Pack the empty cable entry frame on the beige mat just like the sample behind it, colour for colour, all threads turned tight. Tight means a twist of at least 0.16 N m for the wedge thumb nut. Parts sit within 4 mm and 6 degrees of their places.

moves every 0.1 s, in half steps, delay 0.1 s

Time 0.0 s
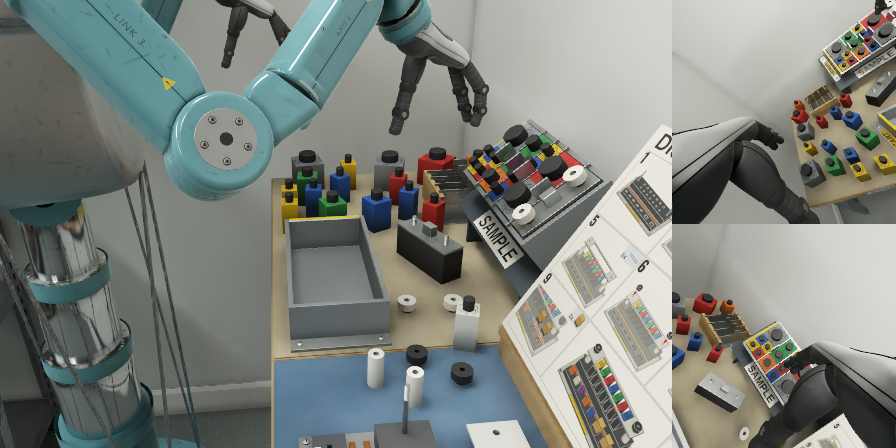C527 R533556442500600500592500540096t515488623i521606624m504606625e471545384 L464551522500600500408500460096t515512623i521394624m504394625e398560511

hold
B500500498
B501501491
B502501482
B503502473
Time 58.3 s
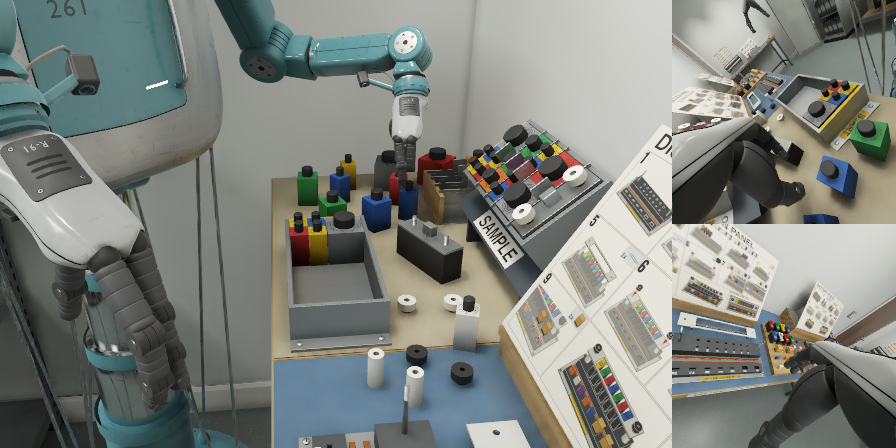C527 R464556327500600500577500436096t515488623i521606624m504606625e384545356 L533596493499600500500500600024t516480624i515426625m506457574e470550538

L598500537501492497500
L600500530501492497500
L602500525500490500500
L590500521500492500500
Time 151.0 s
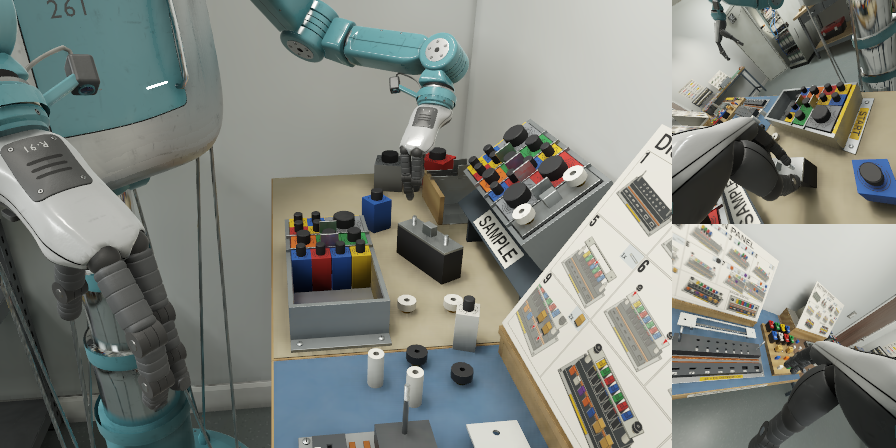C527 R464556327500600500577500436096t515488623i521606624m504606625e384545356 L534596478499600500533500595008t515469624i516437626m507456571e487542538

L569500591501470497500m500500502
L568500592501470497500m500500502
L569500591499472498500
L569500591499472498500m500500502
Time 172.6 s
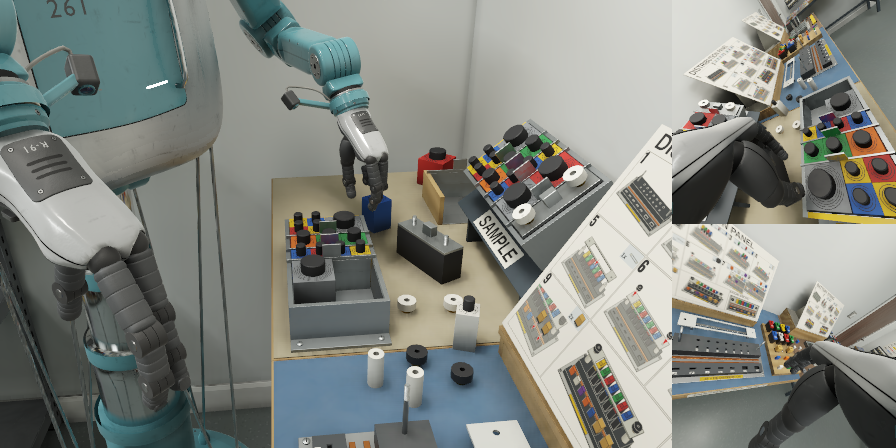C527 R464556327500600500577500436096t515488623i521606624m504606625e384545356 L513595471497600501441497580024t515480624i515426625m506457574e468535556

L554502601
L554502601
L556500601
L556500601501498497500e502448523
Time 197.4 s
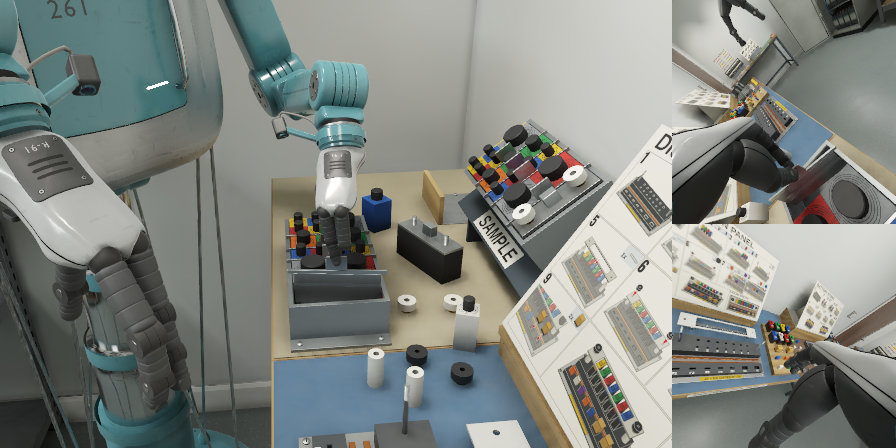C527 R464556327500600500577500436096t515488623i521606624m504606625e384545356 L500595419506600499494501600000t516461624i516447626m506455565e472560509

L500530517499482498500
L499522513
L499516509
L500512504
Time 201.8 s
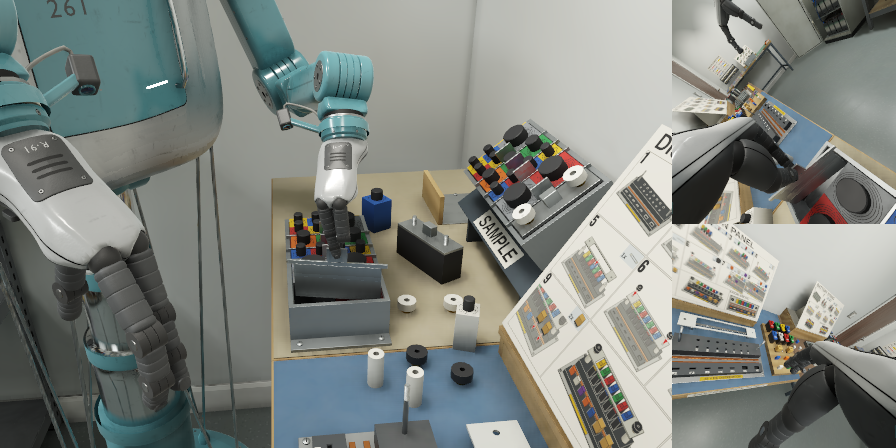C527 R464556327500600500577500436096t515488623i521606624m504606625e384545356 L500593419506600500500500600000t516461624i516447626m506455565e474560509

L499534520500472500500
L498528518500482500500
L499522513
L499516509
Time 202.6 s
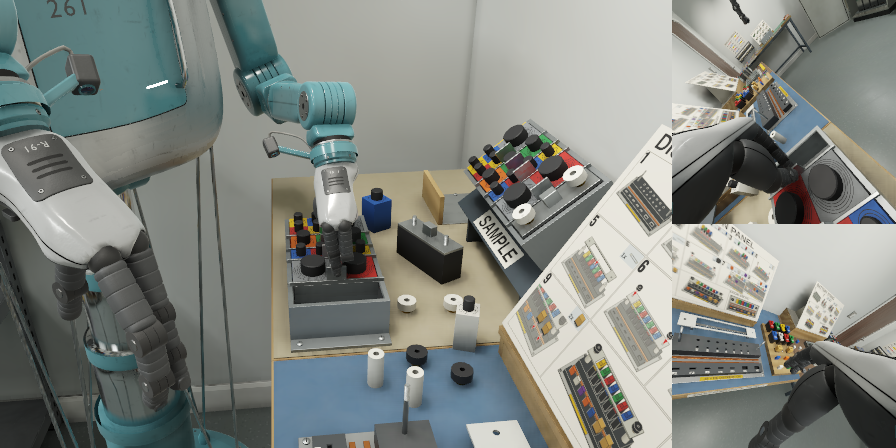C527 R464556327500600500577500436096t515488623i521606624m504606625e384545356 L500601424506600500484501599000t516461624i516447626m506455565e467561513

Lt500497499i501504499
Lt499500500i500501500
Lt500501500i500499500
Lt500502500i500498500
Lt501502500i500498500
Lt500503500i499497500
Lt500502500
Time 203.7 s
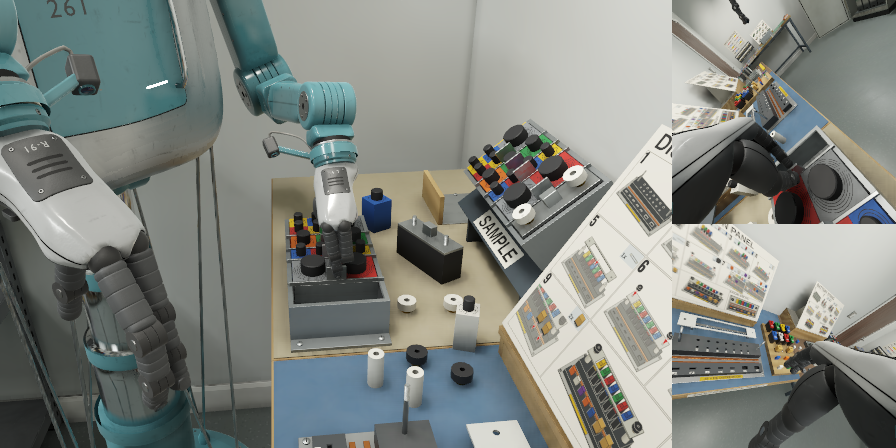C527 R464556327500600500577500436096t515488623i521606624m504606625e384545356 L500602424506600501484500599001t516465624i516441626m506456569e467561513

L507462508500498500500m500500502
L527456526498492501500m500500502
L555474549499484503500m500500502e511490530
L573492566499478503500m500500502e511488539
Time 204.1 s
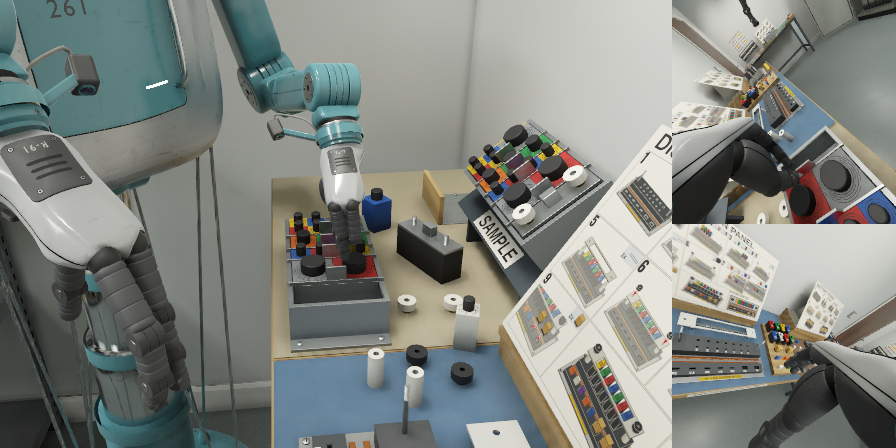C527 R464556327500600500577500436096t515488623i521606624m504606625e384545356 L505595429505600500479501598001t516465624i516441626m506456572e470559517

L577500573500478504500e512484542
L580500574499478503500
L579502572499478503500m500501501
L579500572499476503500
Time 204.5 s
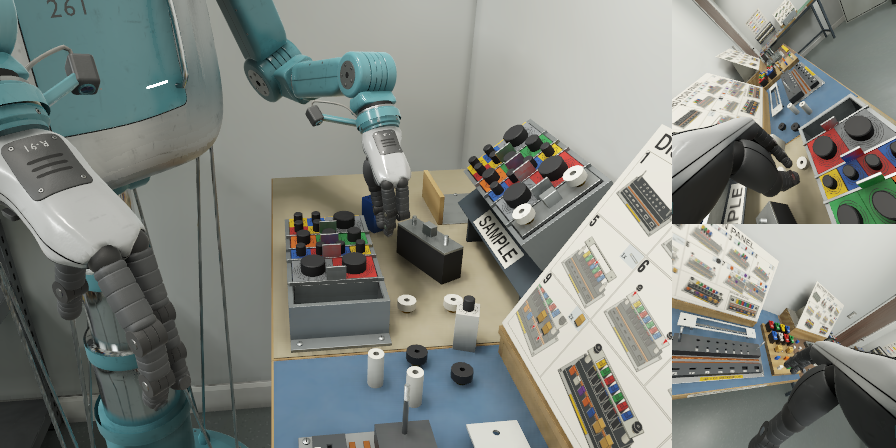C527 R464556327500600500577500436096t515488623i521606624m504606625e384545356 L522595444503600499463501593001t516465624i516441626m507456573e472556526

L577500573501476504500m500501501
L569508563501480502500
L552520546501486502500
L530522529500490500500
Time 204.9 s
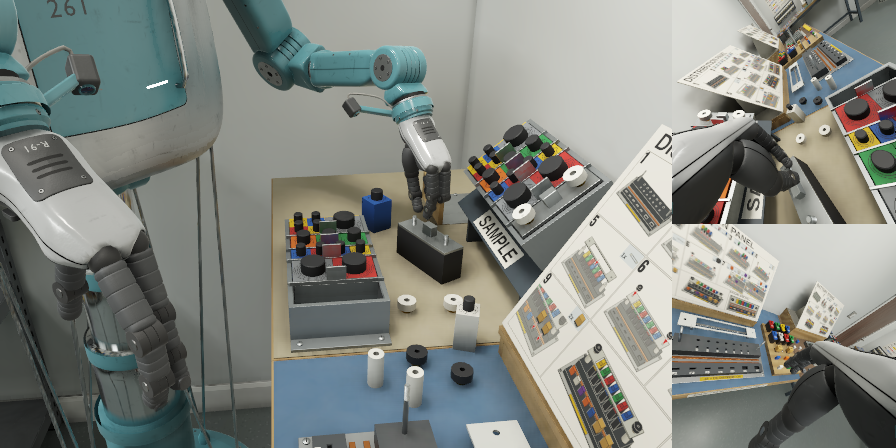C527 R464556327500600500577500436096t515488623i521606624m504606625e384545356 L536597458500600500450500587001t516465624i516441626m507457574e475552530

L513512512
hold
hold
hold
hold
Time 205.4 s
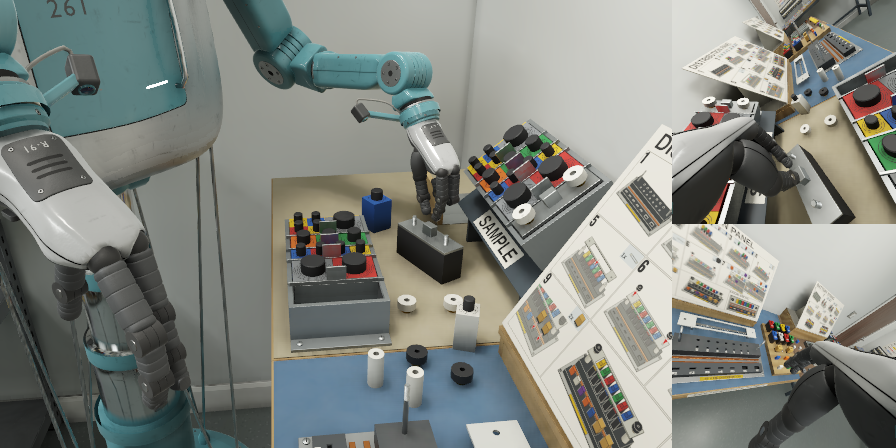C527 R464556327500600500577500436096t515488623i521606624m504606625e384545356 L538598459501600500448501586001t516465624i516441626m507457574e475552531

L500504500t499505500i499495499
L500506500501500502500t499511500i499490499
L500508500t499512500i499489500
L500508500t500508500
L500510500i500496500
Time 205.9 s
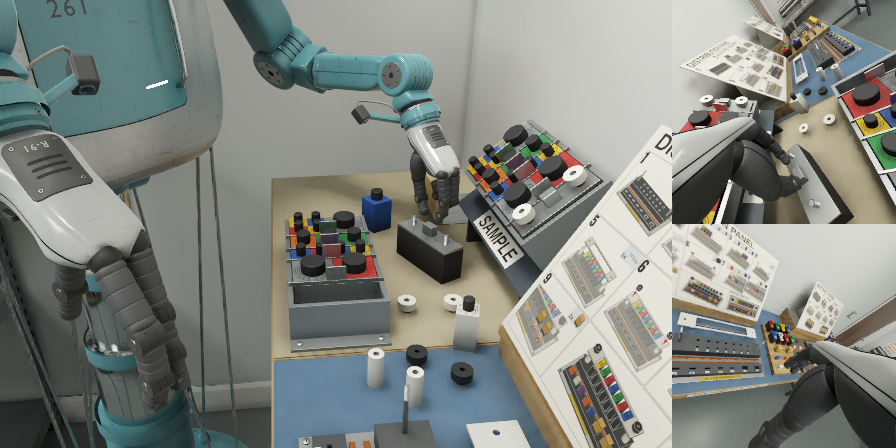C527 R464556327500600500577500436096t515488623i521606624m504606625e384545356 L537599459500600500448500586013t515473624i515433625m507457574e475553530

L500512500
L500522500
L500528500e491508488
L500520500
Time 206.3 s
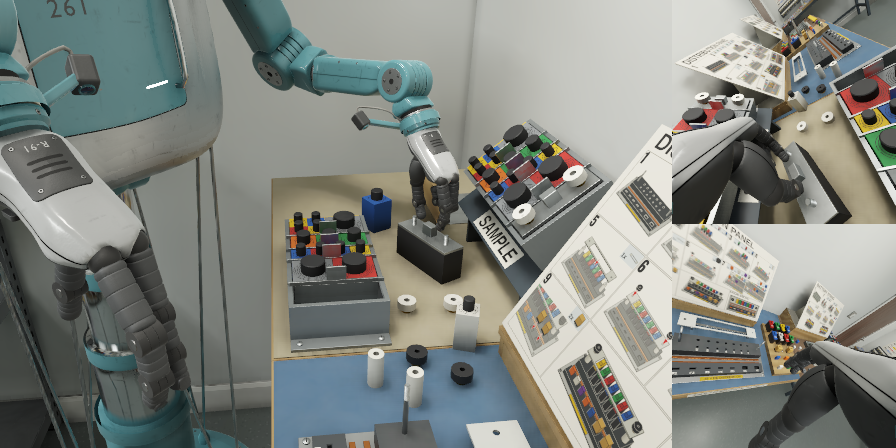C527 R464556327500600500577500436096t515488623i521606624m504606625e384545356 L537602459500600500448500586019t515477624i515430625m507457574e475553530

L500508500
hold
hold
Lt500494500i500504500
hold
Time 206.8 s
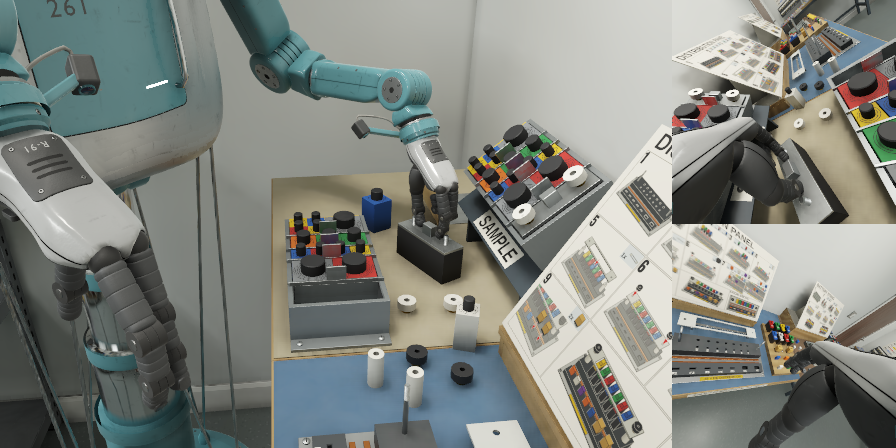C527 R464556327500600500577500436096t515488623i521606624m504606625e384545356 L537605459500600500448500586019t515477624i515429625m507457574e474554529

Lt500494500i500504500
Lt500495500i500504500
Lt500496500i500504500
Lt500501500i500504500
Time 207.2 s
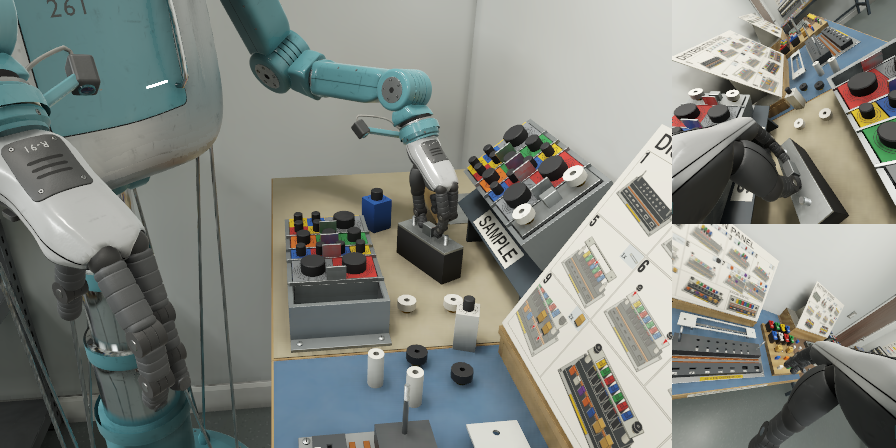C527 R464556327500600500577500436096t515488623i521606624m504606625e384545356 L537605459500600500448500586010t515470625i515434625m507457574e474554529

Li500502500
Lt501488496i501510497m500500499
Lt502475492i503522492m500500497
Lt504467486i506529486
L499484498m500500497
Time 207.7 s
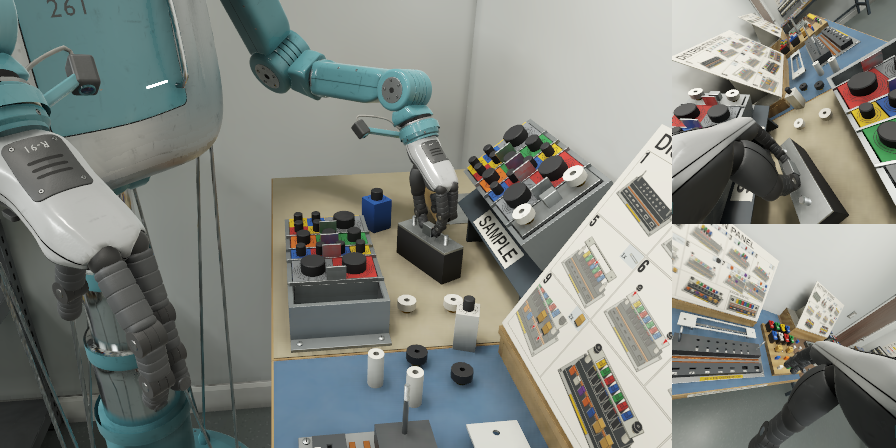C527 R464556327500600500577500436096t515488623i521606624m504606625e384545356 L537605459500600500448500586006t515468624i515437625m507457572e474554529

L499456496i506529487m500500497
L493424488m500500497
L481402477t503470487m500500497
L473408470500492500500
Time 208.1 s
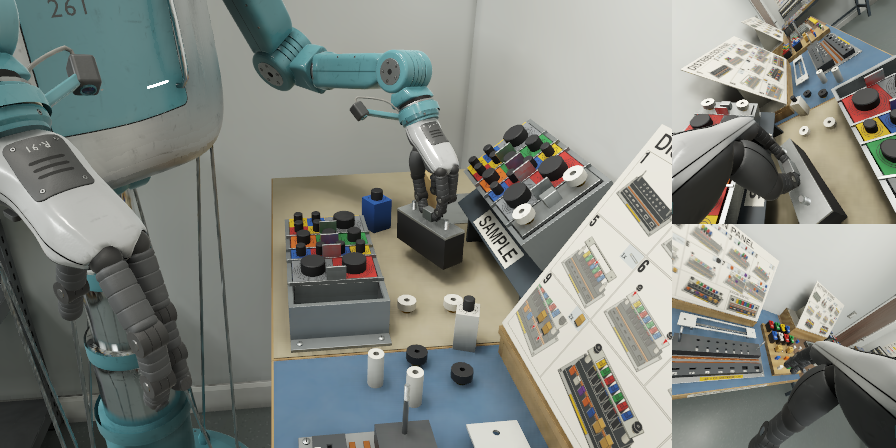C527 R464556327500600500577500436096t515488623i521606624m504606625e384545356 L536595458500600500448500586005t515467624i515437625m507457569e475553530

L473436468500478500500i506530486m500500497
L472462466501468502500
L469474465500464500500m500500497
L467478464500462500500
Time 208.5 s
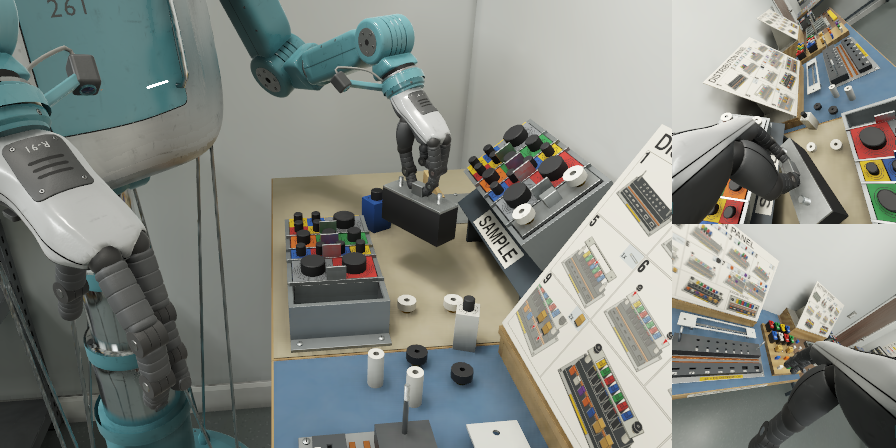C527 R464556327500600500577500436096t515488623i521606624m504606625e384545356 L530582450500600500432500573006t515467624i515437625m507456565e473556523

L463484461500462500500
L461490455500462500500m500499498
L460494451500462500500
L457494450500462500500e478516442
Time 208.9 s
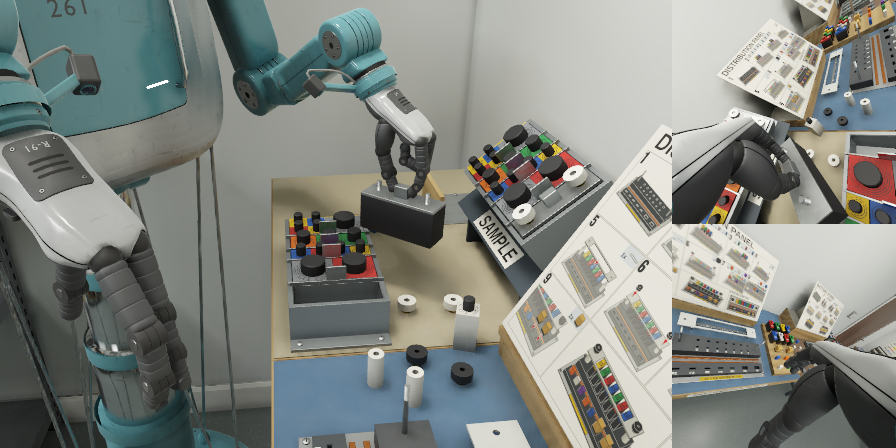C527 R464556327500600500577500436096t515488623i521606624m504606625e384545356 L523581442499600500416499555006t515467624i515437625m507456563e468561514

L455494451500462500500e497508454
L455496451500462500500e509502456
L457498450500462500500e506500448
L457498450500462500500e490502435
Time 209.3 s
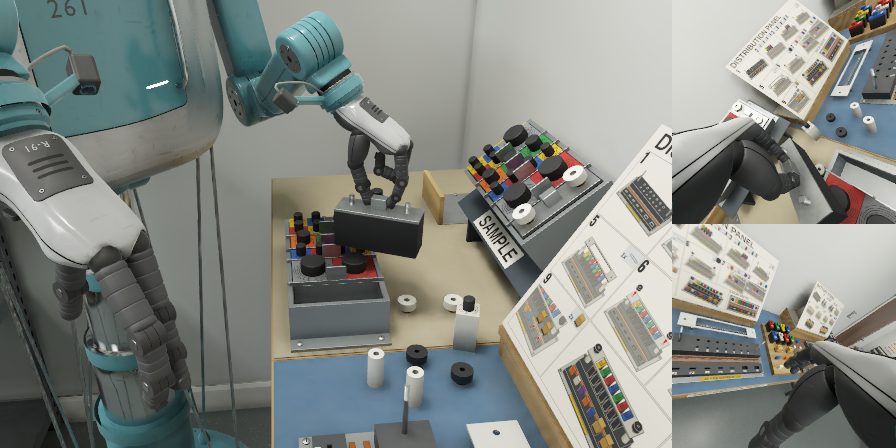C527 R464556327500600500577500436096t515488623i521606624m504606625e384545356 L512581430499600500403499526006t515467624i515437625m507455563e466563500

L455496451500462500500e474502426
L455496451500462500500e467498425
L457498450500464500500e482492430
L465512460500470500500e499492453
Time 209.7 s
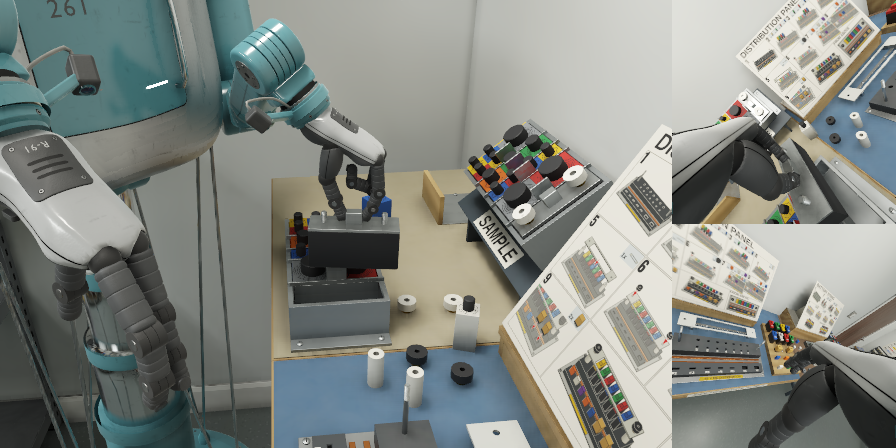C527 R464556327500600500577500436096t515488623i521606624m504606625e384545356 L503581420500600499400500499006t515467624i515437625m507455563e460562484

L478532476500482500500e513496484
L490534491e514500503
L497518499e507500506
L500502500500500500500e503500501
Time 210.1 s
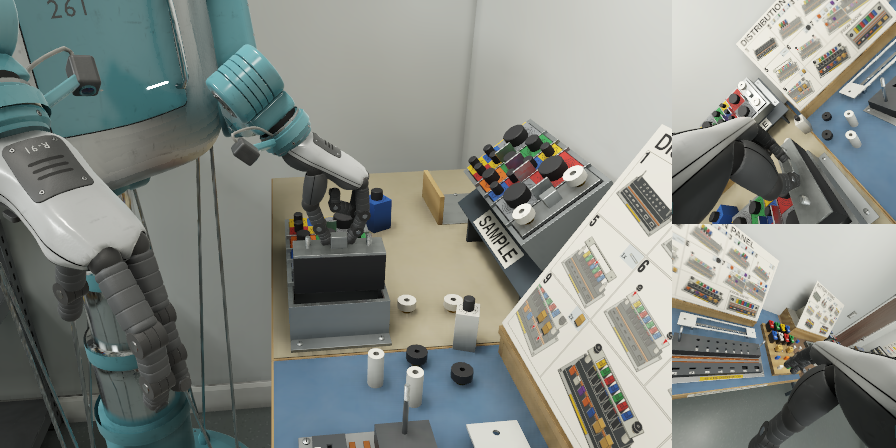C527 R464556327500600500577500436096t515488623i521606624m504606625e384545356 L500587417500600500400500490006t515467624i515437625m507455563e462562483

hold
hold
hold
hold
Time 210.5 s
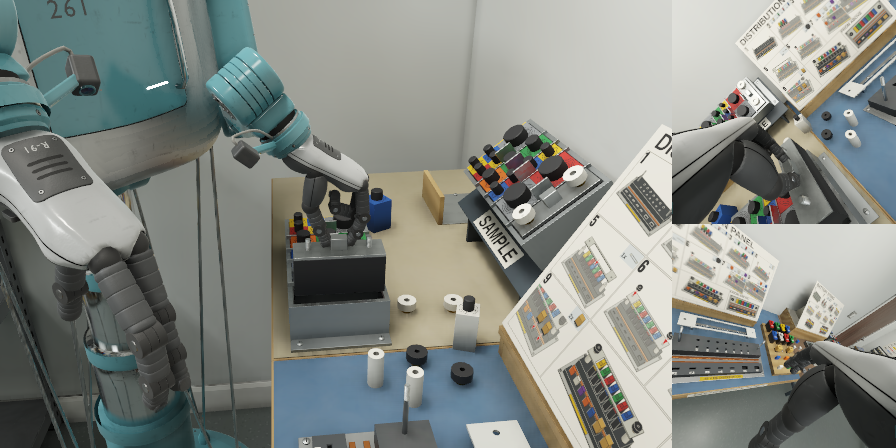C527 R464556327500600500577500436096t515488623i521606624m504606625e384545356 L500587417500600500400500490006t515467624i515437625m507455563e462562483

hold
L499498503496500500500
L497498508491500499500
L496500512490498497500
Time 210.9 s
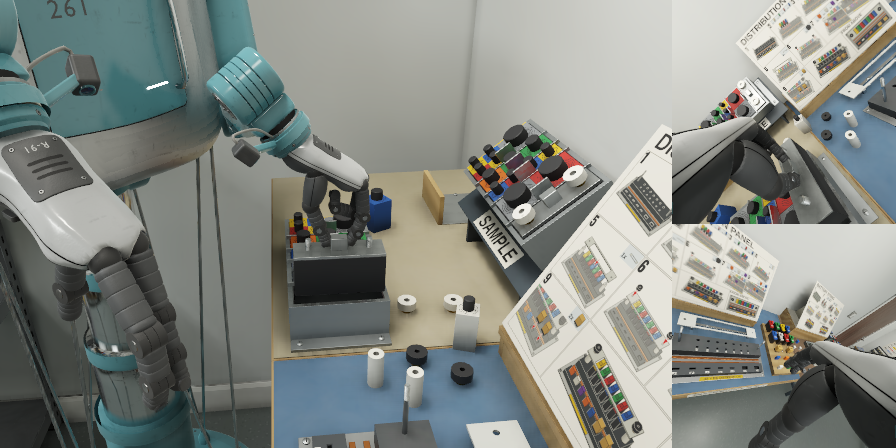C527 R464556327500600500577500436096t515488623i521606624m504606625e384545356 L500587417500600497400500490006t515467624i515437625m507455563e462562485

L498500511490498497500
L498502507
L499504503
L500506500
